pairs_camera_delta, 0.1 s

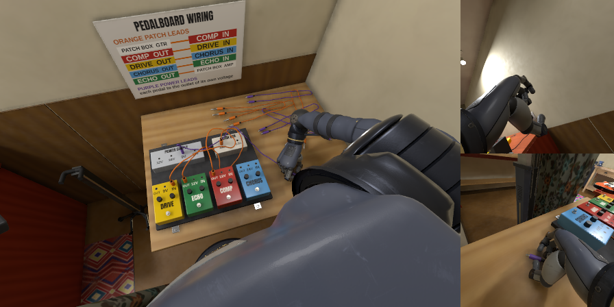R 255 87 795, 32 70 63, -67 65 -37, 10, tips 17 29 106, 18 65 108, 6 43 74, -10 40 66, -21 39 59. L -505 15 340, -50 -36 79, 29 78 55, 33, tips 16 -14 110, 15 -80 110, 6 -43 74, -10 -40 66, -21 -39 60. Base. Head -35 60. Camera 740, 0 -49 -87

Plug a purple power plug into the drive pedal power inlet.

R: position x=+2 y=+4 z=+6 rotation rx=+0.2 ry=+0.0 rz=-0.1 grip=+1 thumb thumb_x=+0 thumb_y=+0 thumb_z=+0 index index_x=+0 index_y=+0 index_z=+0 middle middle_x=+0 middle_y=+0 middle_z=+0 ring ring_x=+0 ring_y=+0 ring_z=+0 little little_x=+0 little_y=+0 little_z=-1 | L: position x=-1 y=+0 z=+1 grip=-1 thumb thumb_x=+0 thumb_y=+0 thumb_z=+0 index index_x=+0 index_y=+0 index_z=+0 middle middle_x=+0 middle_y=+0 middle_z=+0 ring ring_x=+0 ring_y=+0 ring_z=-1 little little_x=+0 little_y=+0 little_z=+0 | base forward=+0 left=+0 turn_left=+0.0
